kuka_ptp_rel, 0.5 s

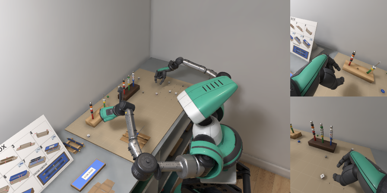R joints 91 112 -62 100 117 -59 14, 464 -514 84, 15 44 -88, 95 -30 1, 11, tips 15 28 125, 15 65 125, 6 43 74, -10 40 66, -21 39 59. L joints 124 36 -84 98 66 -70 108, 652 20 163, 28 -59 -76, -89 -46 3, 12, tips 15 -28 125, 15 -65 126, 6 -44 74, -10 -40 66, -22 -39 59. Torso joints 122. Base. Camera 158 1044 1092, 21 -78 -58, -97 -26 1

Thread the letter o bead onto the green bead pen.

R: PTP_REL {A1 4.83, A2 1.46, A3 -10.37, A4 -20.33, A5 16.20, A6 -7.83, A7 -21.30}
R: GRIP(11.5)
L: GRIP(11.6)
